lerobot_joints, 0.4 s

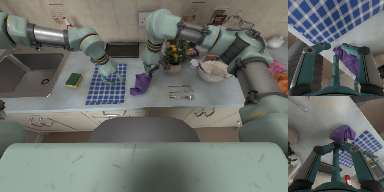R joints 84 21 -81 101 123 -112 17, 479 -26 1059, 1 10 -99, -17 98 10, 0, tips 0 -5 147, 8 5 147, -5 3 148. L joints 105 40 -118 115 -108 68 54, 465 151 1020, 8 -17 -98, 100 0 8, 33, tips 0 24 147, 21 -12 147, -21 -12 146. Torso joints 466. Base. Head 0 60. Camera 94 1 1484, 50 0 -87, 0 -100 0
{"right_j1.pos": 84.2, "right_j2.pos": 20.5, "right_j3.pos": -80.8, "right_j4.pos": 100.8, "right_j5.pos": 123.1, "right_j6.pos": -112.2, "right_j7.pos": 16.6, "right_grip.pos": 0, "right_thumb_x.pos": 0.0, "right_thumb_y.pos": -5.1, "right_thumb_z.pos": 147.3, "right_index_x.pos": 7.8, "right_index_y.pos": 5.4, "right_index_z.pos": 147.4, "right_middle_x.pos": -5.1, "right_middle_y.pos": 2.7, "right_middle_z.pos": 148.0, "left_j1.pos": 104.6, "left_j2.pos": 39.5, "left_j3.pos": -117.6, "left_j4.pos": 115.0, "left_j5.pos": -107.7, "left_j6.pos": 68.3, "left_j7.pos": 53.9, "left_grip.pos": 23, "left_thumb_x.pos": 0.0, "left_thumb_y.pos": 23.9, "left_thumb_z.pos": 146.5, "left_index_x.pos": 21.1, "left_index_y.pos": -12.1, "left_index_z.pos": 146.6, "left_middle_x.pos": -21.3, "left_middle_y.pos": -12.4, "left_middle_z.pos": 146.3, "t1.pos": 465.8, "forward.pos": 0.0, "left.pos": 0.0, "turn_left.pos": 0.0, "pan.pos": -0.1, "tilt.pos": 59.9}

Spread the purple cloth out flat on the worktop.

{"right_j1.pos": 89.6, "right_j2.pos": 23.2, "right_j3.pos": -78.9, "right_j4.pos": 105.3, "right_j5.pos": 127.0, "right_j6.pos": -111.2, "right_j7.pos": 18.5, "right_grip.pos": 39, "right_thumb_x.pos": 0.0, "right_thumb_y.pos": 29.5, "right_thumb_z.pos": 119.8, "right_index_x.pos": -33.3, "right_index_y.pos": -18.6, "right_index_z.pos": 104.7, "right_middle_x.pos": 35.7, "right_middle_y.pos": -20.2, "right_middle_z.pos": 103.2, "left_j1.pos": 104.6, "left_j2.pos": 39.5, "left_j3.pos": -117.6, "left_j4.pos": 115.1, "left_j5.pos": -107.7, "left_j6.pos": 68.3, "left_j7.pos": 53.9, "left_grip.pos": 23, "left_thumb_x.pos": 0.0, "left_thumb_y.pos": 24.0, "left_thumb_z.pos": 146.5, "left_index_x.pos": 21.4, "left_index_y.pos": -11.8, "left_index_z.pos": 146.6, "left_middle_x.pos": -21.3, "left_middle_y.pos": -12.5, "left_middle_z.pos": 146.2, "t1.pos": 465.8, "forward.pos": -0.1, "left.pos": 0.0, "turn_left.pos": 0.0, "pan.pos": -0.1, "tilt.pos": 59.9}
